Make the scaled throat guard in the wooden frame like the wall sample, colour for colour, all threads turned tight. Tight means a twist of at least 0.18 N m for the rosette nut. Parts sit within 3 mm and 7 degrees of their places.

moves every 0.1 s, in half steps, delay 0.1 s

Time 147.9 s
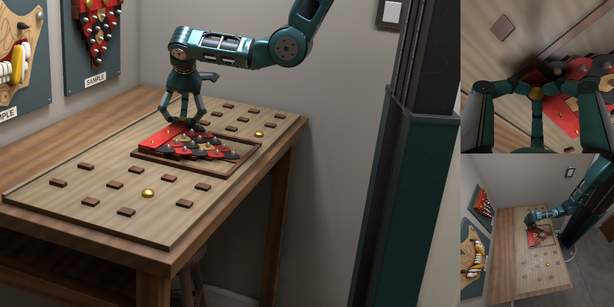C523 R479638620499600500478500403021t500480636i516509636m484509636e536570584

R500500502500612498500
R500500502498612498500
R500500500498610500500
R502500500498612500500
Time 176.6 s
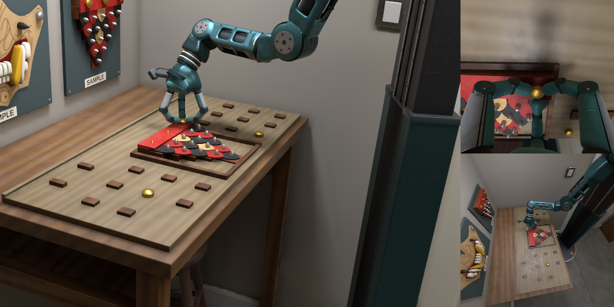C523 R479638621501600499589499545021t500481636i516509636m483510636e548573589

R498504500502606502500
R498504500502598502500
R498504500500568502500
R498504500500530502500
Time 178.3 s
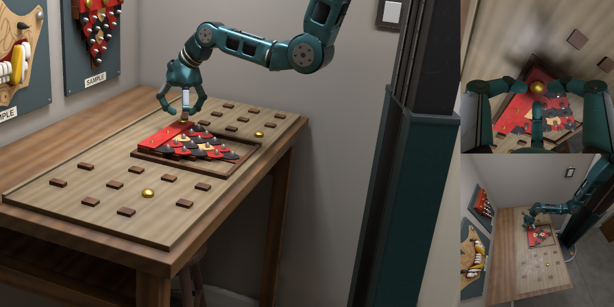C523 R479632619500600500595500468037t500473636i523513636m477513636e553575582

R494486436500472500500
R491494420500466500500
R489498412500464498500
R489498411498462498500
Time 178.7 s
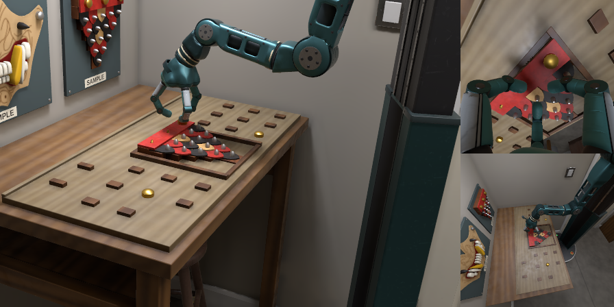C523 R477630603500600501600500492038t500473637i523513636m477514636e556576578

R489500412498462500500
R489500412498462500500
R489500412498462500500
R487500413498462500500
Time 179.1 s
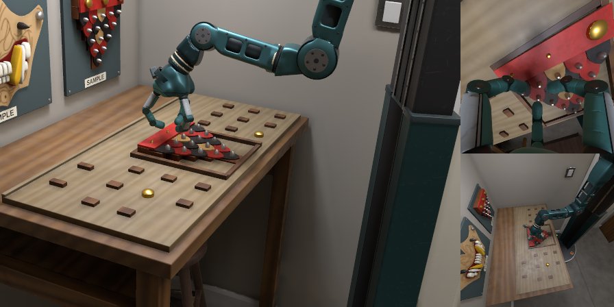C523 R474630584500600500598500521038t500473637i523513636m477514636e556576576

R489500412500464500500
R489500412498464500500
R489500412498462500500
R489500412498462500500
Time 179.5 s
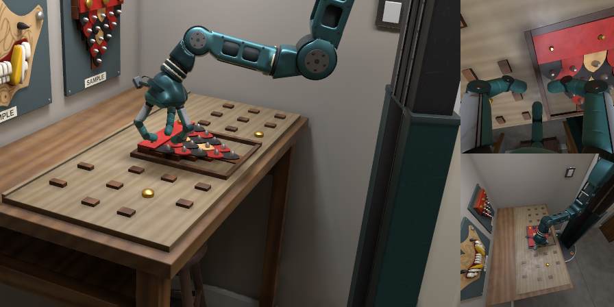C523 R472630565500600500588500547038t500473637i523513636m477514636e553576573

R489500412498462500500
R489500412498464500500
R487500413500464500500
R489502414500462500500
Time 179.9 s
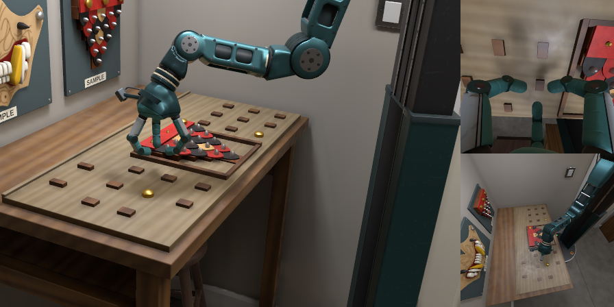C523 R469630546500600501572500570038t500473637i523513636m477514636e547574569

R491504420498466500500
R491508432498472500500
R492512451498478500500
R496514468498486500500
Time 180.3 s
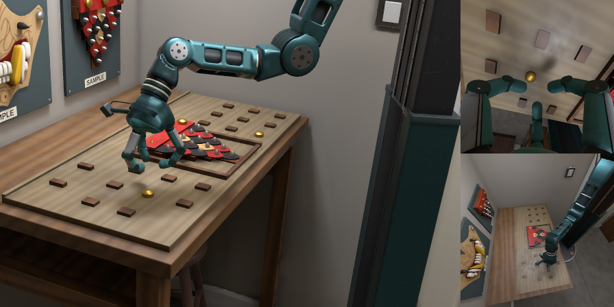C523 R467632531500600500554500584038t500473637i523513636m477514636e540572565

R499510484498492500500
R501504494
R500500500500500500500
hold
hold
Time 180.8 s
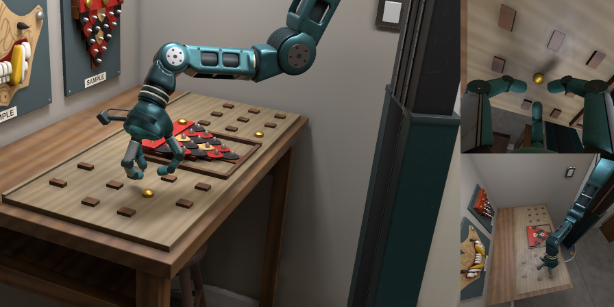C523 R467634529500600500551500586038t500473637i523513636m477514636e539571564

R500506500
R500514500e500512500
R500520500e500520500
R500516500e500518500
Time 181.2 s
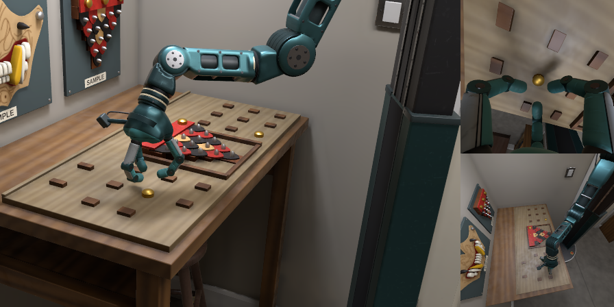C523 R467636529500600500551500586038t500473637i523513636m477514636e539573564

hold
hold
hold
hold
R500516502
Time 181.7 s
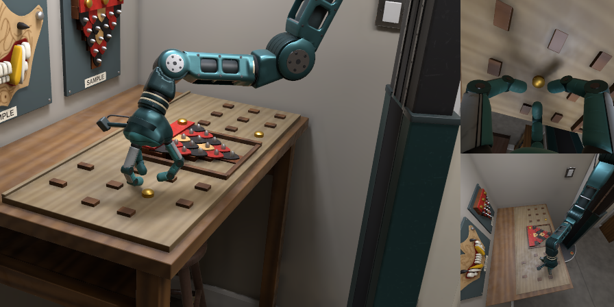C523 R467637529500600500551500586038t500473637i523513636m477514636e539574564

R501534504
R501538504
R500534502
R500526502
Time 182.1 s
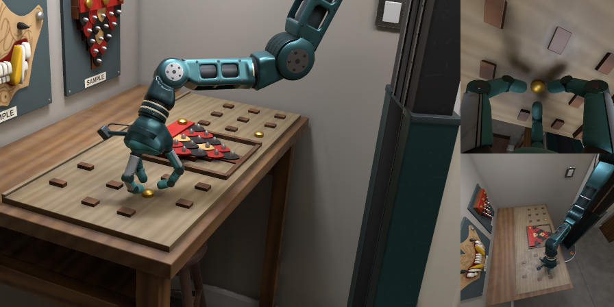C523 R468644529500600500551500586038t500473637i523513636m477514636e538574564

R502514500
hold
R500502500
Rt500504500i498499500m502499500
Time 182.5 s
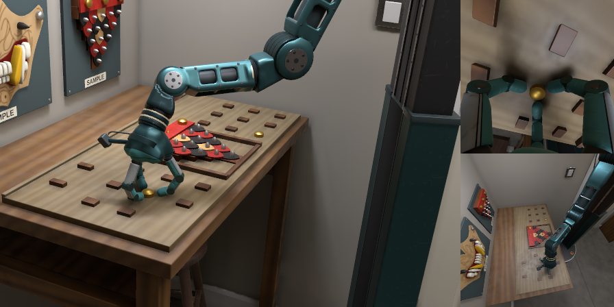C523 R468646529500600500551500586038t500473637i523513636m477514636e538574564

R500500500t500506500i496498500m504498500
hold
Rt500504500i496498500m504498500
Rt500503500i496498500m504498500
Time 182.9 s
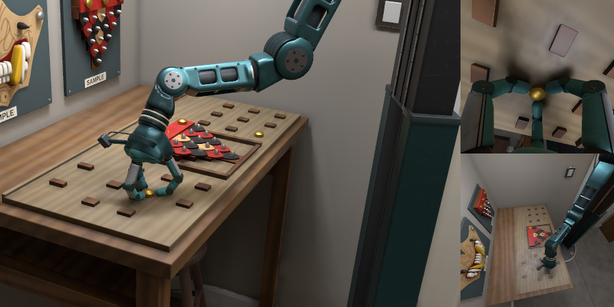C523 R468647529500600500551500586029t500478637i520512636m480512636e538574564

Rt500503500i496498500m504498500
Rt500499500i496498500m504498500
Rt500500499i498499499m502499499
Rt500504496i493496495m507496495
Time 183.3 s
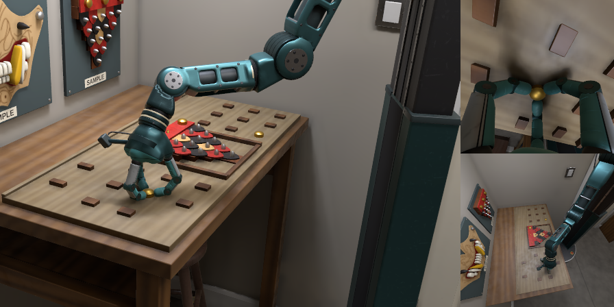C523 R468646529500600500551500586024t500479637i517510637m483510637e538574564

Rt500509494i489494492m510494492
Rt500506496i492495494m508495494
R500494500m507496495
R500488500
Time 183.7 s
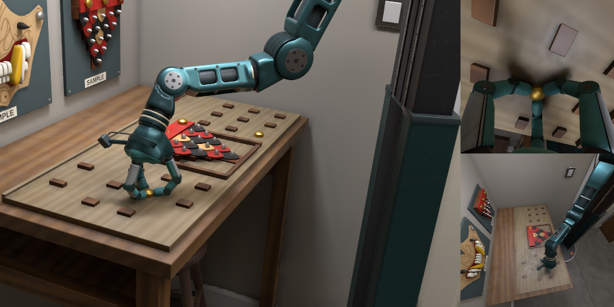C523 R468646529500600500551500586021t500481635i516509636m484509635e538574564

R500480500
R500470502
R498454511500496500500
R496444523500490500500
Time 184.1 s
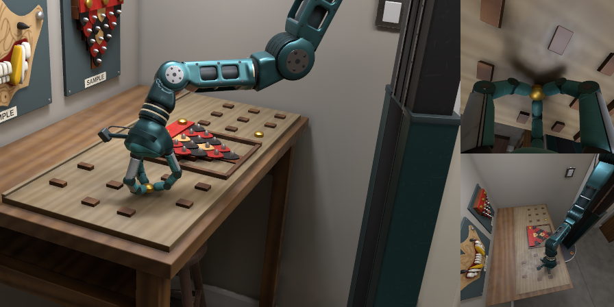C523 R468641530500600500551500586021t500481635i516509636m484509635e539574564

R497442545500480500500i492495495m508495495
R495448566500472498500t500506497i491494494m509494494
R495468578500468498500t500507496i490493492m510493493
R492486583502466500500t500508496i489493492m511493492
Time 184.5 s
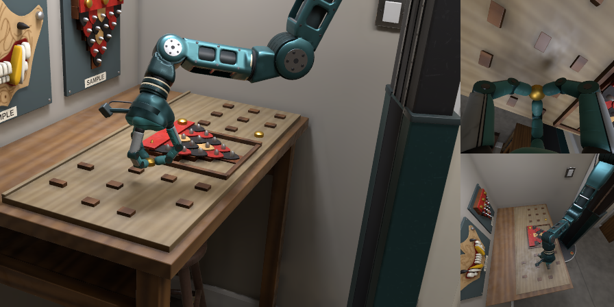C523 R467629541500600499536501593021t500481635i516509636m484509635e538574569

R492496583502464500500i489493492
R493498581500464498500i489493492
R493500581500464498500
R493500581502466500500
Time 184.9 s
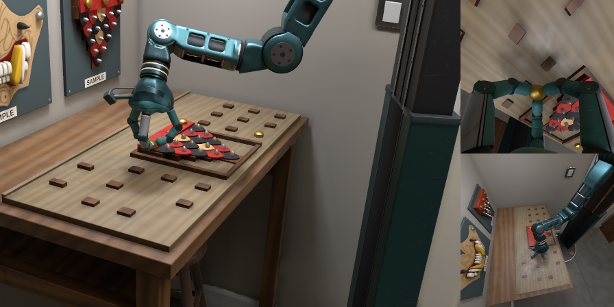C523 R465629559500600499510501599021t500481636i516509636m484509635e532572575

R493500581502466500500
R495500578500466500500
R495500568500470500500
R495502556502476500500
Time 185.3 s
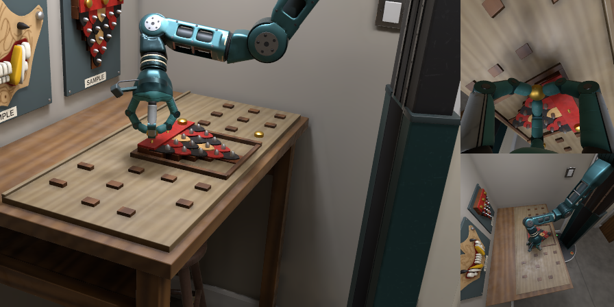C523 R464629576500600499485501599021t500481636i516509636m484509635e526568582

R496502540502484500500
R497502527502490500500
R498502513500494500500
Ri489492492m510493492
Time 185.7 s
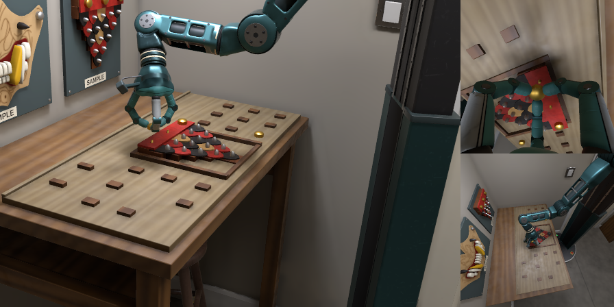C523 R463629584500600500474500596021t500481636i516509636m484509635e522565585

Ri489492492m510493492
R500500500502500500500i489492492m510492492
Ri489492492m510492493
Ri489492492m510492493
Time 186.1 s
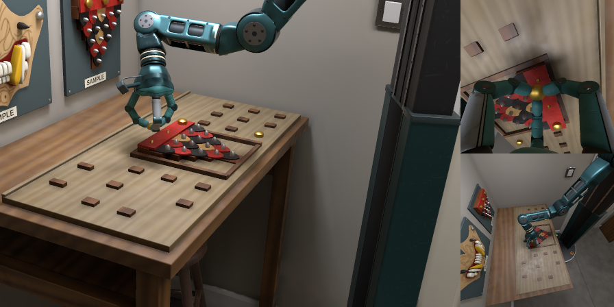C523 R463629584500600500473500596021t500481636i516509636m484509635e522565585

Ri489492492m510492493
Ri489492492m510492492
Ri489492492m510492492
Ri489492492m510492492
Ri489492492m510492492
Ri489492491m510492492
Ri489492491m510492492
Ri489492491m510492492
R500508500i489492492m510492492
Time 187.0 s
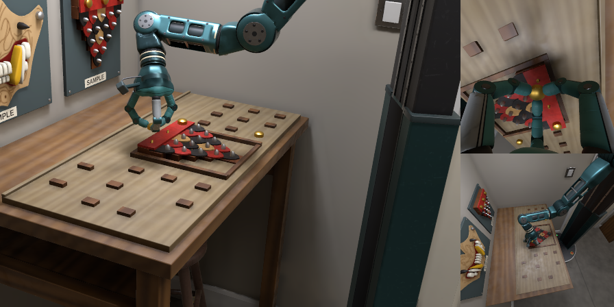C523 R463629584500600500473500596021t500481636i516509636m484509635e522565585

R500522500t500507496i489492491m510492492
R500530502i489492491m510492492
R500530502i489492491m510492492
R500524502i489491491m510492492
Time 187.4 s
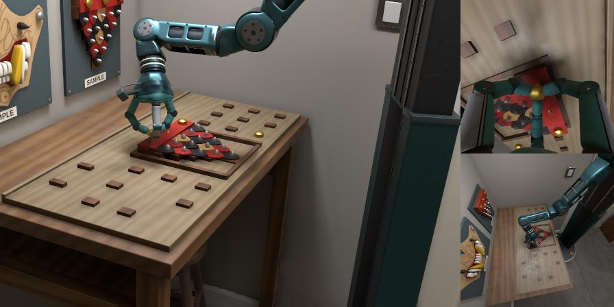C523 R463635584500600500473500596021t500481636i516509636m484509635e521565585

R500516500i489491491m510492492
R500510500i489491491m510492492
R500508500i489491492m510492492
R500506500i489491491m510492492
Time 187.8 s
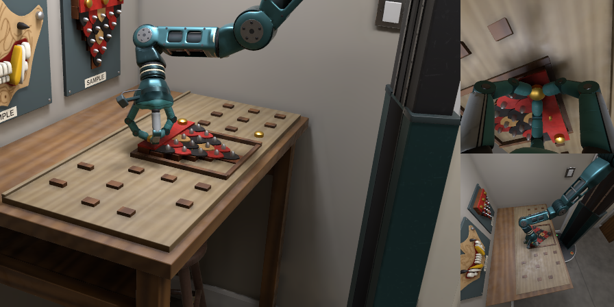C523 R463638584500600500473500596021t500481636i516509635m484509635e520564585

Ri489491491m510492492
Ri490491492m510492493
Ri490491492m510492493
Ri490491492m510492493
R500504500500522500500i490491492m510492493
R500504500500560500500i490491492m510492493
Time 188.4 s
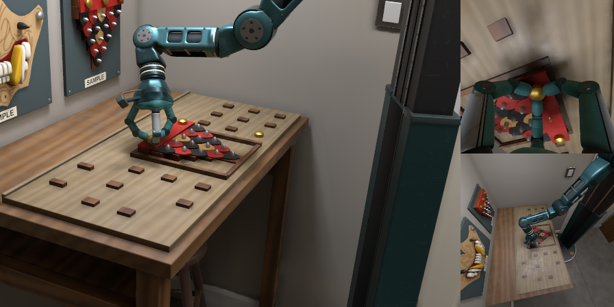C523 R463638584500600500475500597021t500481636i516509635m484509635e522565585

R500504500500586500500i490491492m510492493
R502504500500596500500i490491492m510491493
R502504500498598500500i490491492m510491493
R502504500498598500500i490491492m510491493
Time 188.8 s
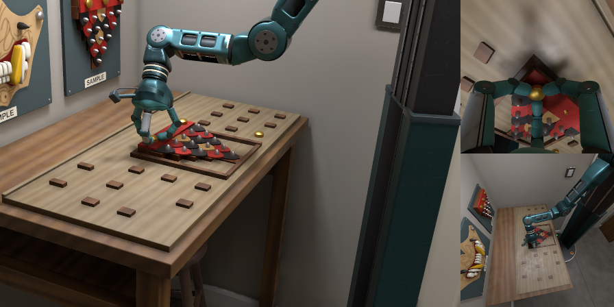C523 R463638584501600501536499593021t500481636i516509635m484509635e534572583

R502504500500598500500i490491492m510491493
R502504500500598502500i490491492m510491493
R502504500500598502500t500504498i495495496m505495496
R502504500500598500500t500500501i499500500m501500500
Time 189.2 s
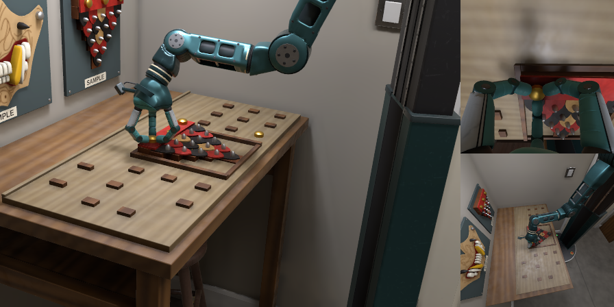C523 R463638584500600500589500546021t500481636i516509635m484509635e544576578

R502504498500576500500t500499500i501500500m499500500
R500504498500536502500t500498500i502501500m499501500
R500502500500510502500t500498499i502501500m498501500
Rt500497500i502501500m498501500
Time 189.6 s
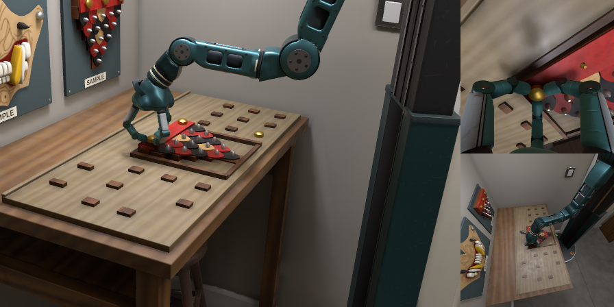C523 R463638584500600500600500504025t500479636i518510636m482510635e546577576

Rt500498500m498501500
R500500500500478500500m498501500
R502500500500440500500t500499500i501501500
R500500500500412500500m499501501
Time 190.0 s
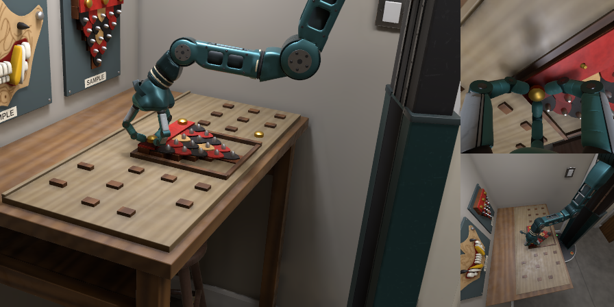C523 R464639584500600500599500517029t500476636i520511636m480511635e546577577

R498498502500398500500i501501501
R496498503500390500500
R496500503500388500500
R496500501500388500500
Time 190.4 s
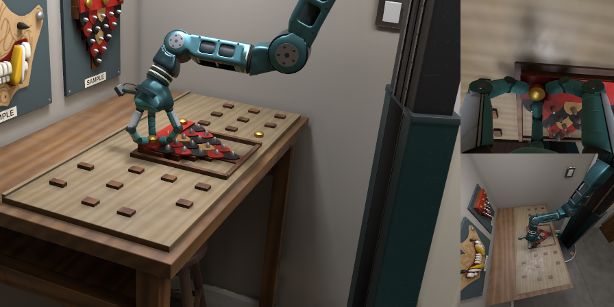C523 R464638584500600500559500581031t500476636i521512636m479512636e536573582

R498500500500390500500
R498498500500390500500t500500501
R498498500500390498500
R498498498500388498500m499500500
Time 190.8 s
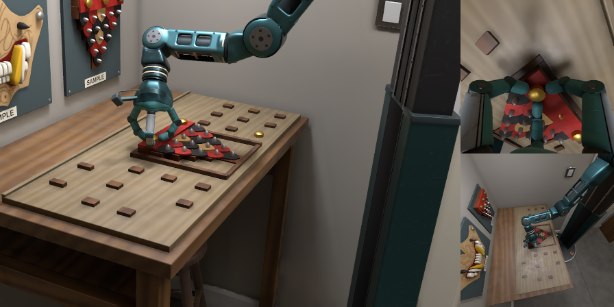C523 R463638584500600501480499598031t500476636i521512637m479512636e520564585

R500500498500388498500
R500500498500390500500
R500498498500390500500
R500498498500390500500
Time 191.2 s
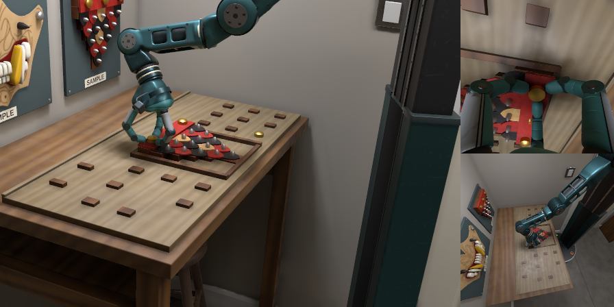C523 R463638584499600500414499551032t500476637i521512637m479512636e507553583

R500500498500390500500
R502500498500390500500
R502500498502390500500
R502500500502388500500
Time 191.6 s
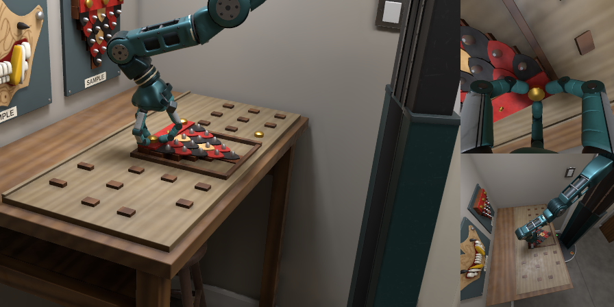C523 R463638584499600499404499471032t500476637i521512637m479512636e508555575

R502500500502390500500
R502500500502390500500
R502500500500390500500
R502500500500388500500
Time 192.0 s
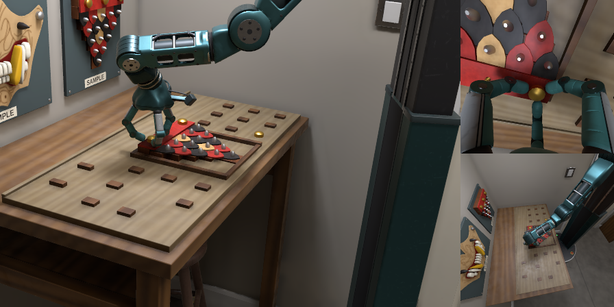C523 R463638584500600500457500410032t500476637i521512637m479512636e522566571

R502500500500388500500
R502500500500390500500
R502500500500390502500
R502500502500390502500t500504500i496498500m503498500
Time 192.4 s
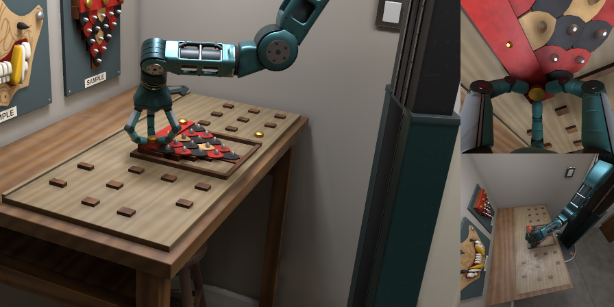C523 R463638584501600499538499408032t500476637i521512637m479512636e537574572

R500500502500394502500t500505500m504498500
R500500502500406502500t500505500i495497500m504498500
R500502502500442502500t500499500i498499500m504498500
R500502500500486500500t500498499i500500499m504498500
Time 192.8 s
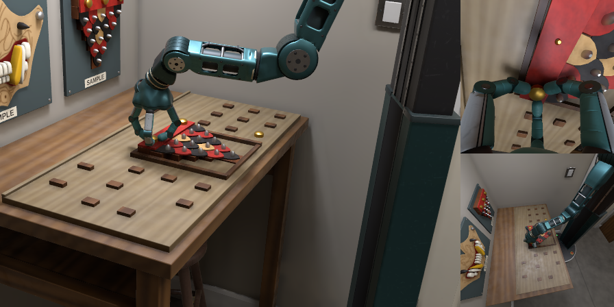C523 R463638584500600500590500456024t500480637i517510637m482510637e545577574

R500502500500538500500t500502498i497498498m502499498
R500500500500580500500t500506497i492495495m506496495
R498500500500602500500t500507497i491495495m507496495
R498500500500608498500t500507496i491495494m508495494
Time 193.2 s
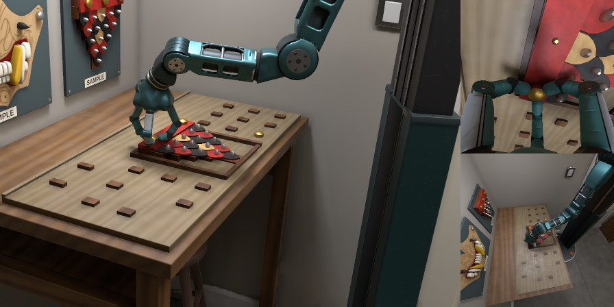C523 R464638584500600499569500427022t500479636i516509636m484510636e540575572

R498500500500610500500t500508496i490494494m510494494
R498500500502612500500i489494493m511494493
R500498500500612498500t500509495i488493492m512493492
R500498500500612498500
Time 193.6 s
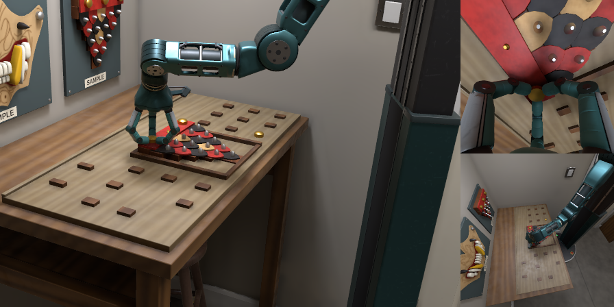C523 R463638584499600500493500400021t500480636i516509636m484509636e525568571

R498498500500610498500
R500498500500610500500
R500498500500612500500
R500498500500610498500
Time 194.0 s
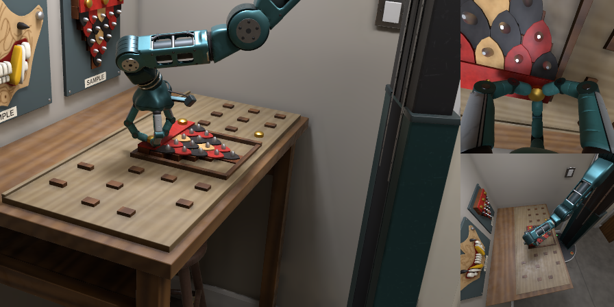C523 R463638584499600500421500438021t500480636i516509636m484509636e510557574

R500498502500610500500
R500498502500610500500
R502498502498610500500
R502500502498612500500
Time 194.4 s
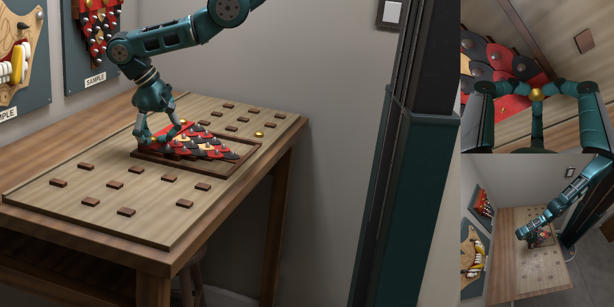C523 R463638584500600501401500516021t500480636i516509636m484509636e505551581

R502500502498612500500
R500500500500612500500
R500500500500610502500
R502498500500610502500i487494491
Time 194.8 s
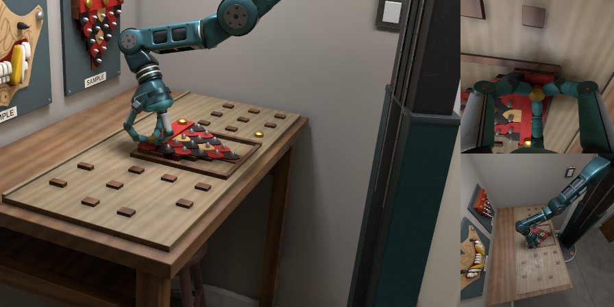C523 R463638584501600501446500584021t500480636i516509636m484509636e516561585

R502500500498610502500i487494491
R502500500498612500500t500509494i487494491
R500498500500612502500i487494491
R500498500500610502500i487494491
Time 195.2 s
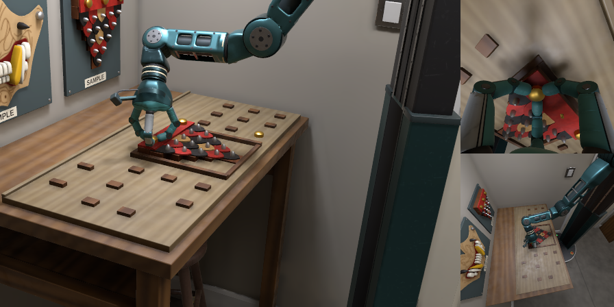C523 R463638584501600500526500597021t500480636i516509636m484509636e532571583

R502498500500610502500i487494491
R502498500500610500500t500508495i489495492m510494493
R502500498500606500500t500503498i495498497m504498497
R500498498502600502500t500499500i500500501m500500501
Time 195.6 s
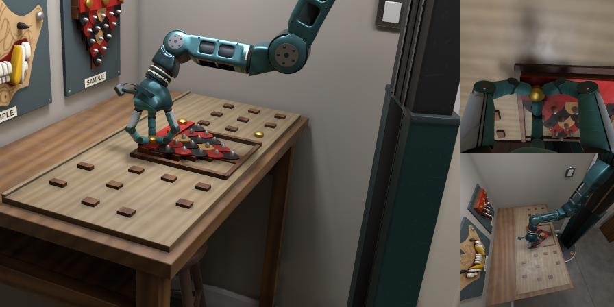C523 R463639584501600499589499546021t500480636i516509636m484509636e544576578

R500498498500576502500t500499500i501500500m499501500
R498500498500536502500t500498500i501501500m499501500
Rt500498500i501501499m498501499
Rt500497500i502501499m497501499
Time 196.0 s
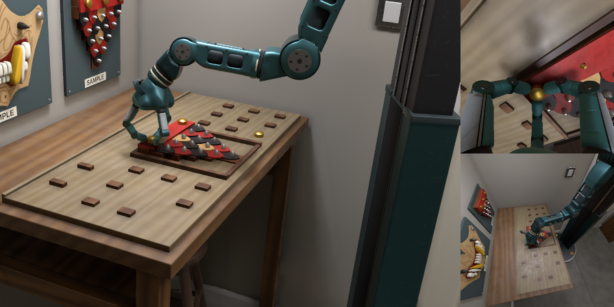C523 R463638584499600499600501504026t500478636i518510637m482510637e546577576

Ri502501499
hold
R502500502i502501500
R504500501
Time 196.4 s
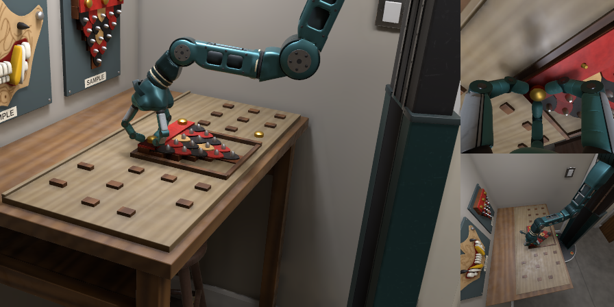C523 R463638584499600500600501505031t500476636i520512636m479512636e546577576

hold
R502502500
Rm499500501
hold
